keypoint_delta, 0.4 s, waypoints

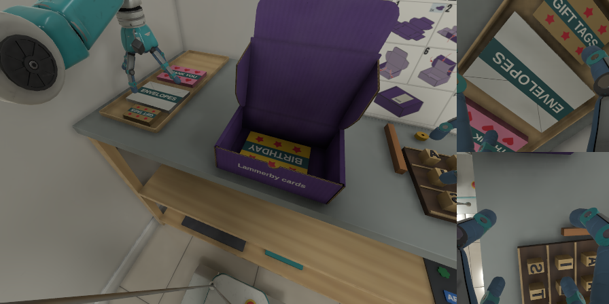R 343 203 150, -19 95 23, 91 9 40, 94, tips 0 -54 123, 54 0 123, 0 53 123, -54 0 123. L -220 246 495, 0 100 0, -42 0 -91, 121, tips 0 67 124, 93 0 111, 0 -67 124, -95 0 110. Base. Head 21 49. Camera 1126, 0 76 65, 100 0 0

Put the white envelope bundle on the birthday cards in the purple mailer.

R500500500t500500500i500500500m500500500r500500500 L499546518505501510493500489t500494501i502500498m500509502r500500500 B500500500 E501500
